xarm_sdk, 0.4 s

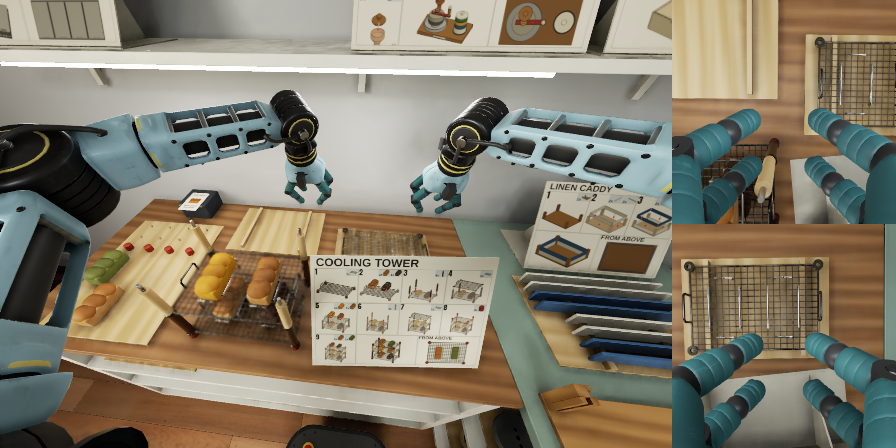R 588 -173 1171, 34 -1 -94, -1 -100 0, 26, tips 18 -21 131, 19 22 131, -19 21 131, -19 -21 131. L 591 119 1173, 34 0 -94, -1 -100 0, 30, tips 19 23 131, 19 -23 131, -19 -23 131, -19 23 131. Base. Head 6 44. Camera 137 8 1514, 71 8 -70, 10 -99 0
right.set_servo_cartesian([588.0, -172.9, 1171.4, 179.9, -19.9, -0.7])
right.set_gripper_position(201)
right.move_thumb(18.4, -21.0, 131.2)
right.move_index(18.6, 21.6, 131.2)
right.move_middle(-18.6, 21.5, 130.9)
right.move_ring(-18.6, -21.5, 131.3)
left.set_servo_cartesian([590.8, 119.0, 1172.8, 179.9, -19.9, -0.3])
left.set_gripper_position(228)
left.move_thumb(19.0, 23.2, 131.3)
left.move_index(18.6, -23.0, 130.8)
left.move_middle(-18.6, -23.4, 130.9)
left.move_ring(-18.6, 22.9, 130.8)
base.move(0.0, 0.0, 0.0)
head.move(6.0, 43.9)

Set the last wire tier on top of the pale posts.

right.set_servo_cartesian([596.6, -189.1, 1156.8, 179.7, -18.4, -0.6])
right.set_gripper_position(202)
right.move_thumb(18.4, -21.1, 131.1)
right.move_index(18.6, 21.1, 131.1)
right.move_middle(-18.6, 21.1, 130.8)
right.move_ring(-18.6, -21.1, 131.2)
left.set_servo_cartesian([598.6, 102.4, 1157.9, 179.9, -19.4, -0.3])
left.set_gripper_position(130)
left.move_thumb(19.1, 16.8, 129.3)
left.move_index(18.6, -13.9, 128.8)
left.move_middle(-18.6, -14.3, 128.9)
left.move_ring(-18.6, 13.9, 128.8)
base.move(0.0, -0.2, 0.0)
head.move(5.9, 43.9)
